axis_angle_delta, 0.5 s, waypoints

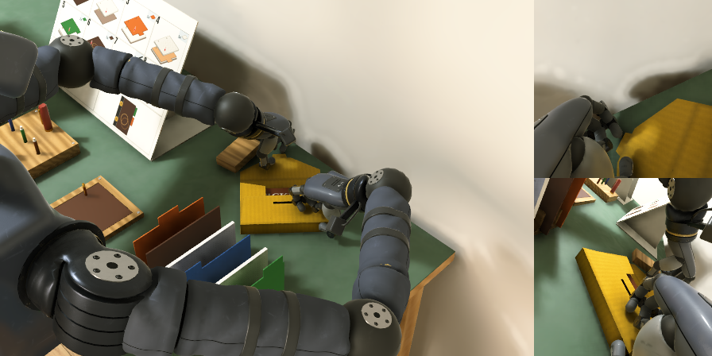R 551 -147 16, 1 23 -97, 2 97 23, 23, tips 17 20 106, 16 73 108, 6 43 74, -10 40 66, -21 39 59. L 644 25 2, 5 0 -100, -98 -17 -5, 14, tips 17 -26 106, 17 -67 108, 6 -43 74, -10 -40 66, -22 -39 60. Camera -185 -735 1033, 52 50 -69, 68 -73 -1

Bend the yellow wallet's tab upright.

right position: 0.0 0.0 -0.4; rotation: -0.89 0.36 -0.28 0.3; gripper: 2.5; thumb: -0.1 -0.1 0.0; index: -0.1 0.2 0.2; middle: 0.0 0.0 0.0; ring: 0.0 0.0 0.0; little: 0.0 0.0 0.0
left position: 0.0 0.0 -0.8; rotation: -0.14 0.99 0.00 4.5; gripper: 1.4; thumb: 0.1 0.0 0.0; index: 0.0 0.0 0.0; middle: 0.0 0.0 0.0; ring: 0.0 0.0 0.1; little: 0.0 0.0 0.1
